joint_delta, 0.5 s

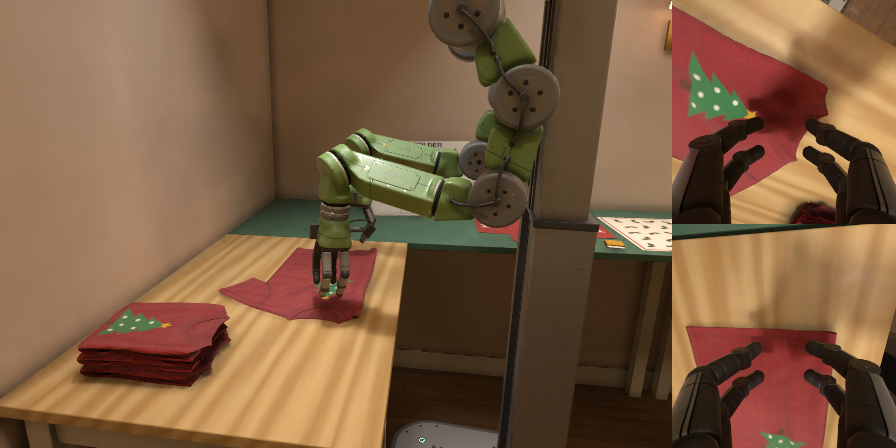R joints -1 -37 45 93 140 119 -45, 371 -191 66, 10 1 -100, -99 -10 -10, 47, tips 19 -31 146, 18 31 146, -18 31 146, -18 -32 146. L joints -8 -38 36 105 40 -120 -12, 336 168 64, 10 1 -100, -49 87 -4, 45, tips 18 30 146, 18 -30 146, -18 -30 146, -18 31 146. Torso joints 779. Base. Camera 58 1087 467, 26 -93 -27, -96 -27 -1

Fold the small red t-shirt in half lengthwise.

R495563520420461564468499t500500500i500500500m500500500r500500500 L516567512435561414322501t500500500i500500500m500500500r500500500 B500500500
